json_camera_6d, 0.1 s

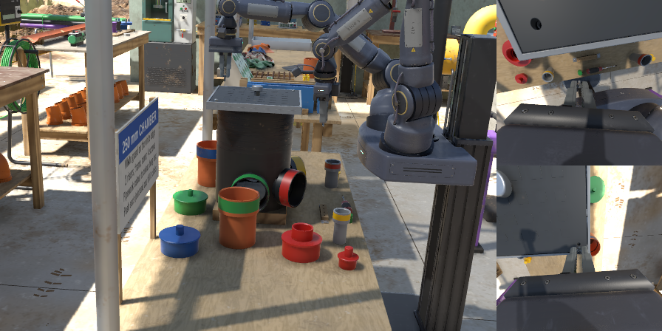R -79 -315 2023, -5 95 30, -100 -6 3, 9. L 234 -148 1835, 3 90 43, 29 -41 86, 9. Base. Camera 1420, 4 -95 -30
{"right": {"position": [-0.079, -0.315, 2.023], "rotation": [-0.046, 0.296, -0.954, -0.998, -0.058, 0.031], "gripper": 0.009}, "left": {"position": [0.234, -0.148, 1.835], "rotation": [-0.955, -0.103, 0.277, 0.294, -0.414, 0.861], "gripper": 0.009}, "base": [0.000, 0.000, 0.000]}

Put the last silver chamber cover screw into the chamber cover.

{"right": {"position": [-0.080, -0.315, 2.024], "rotation": [-0.047, 0.296, -0.954, -0.998, -0.058, 0.031], "gripper": 0.000}, "left": {"position": [0.210, -0.200, 1.807], "rotation": [-1.000, -0.001, 0.011, 0.010, -0.411, 0.912], "gripper": 0.000}, "base": [0.000, 0.000, 0.000]}
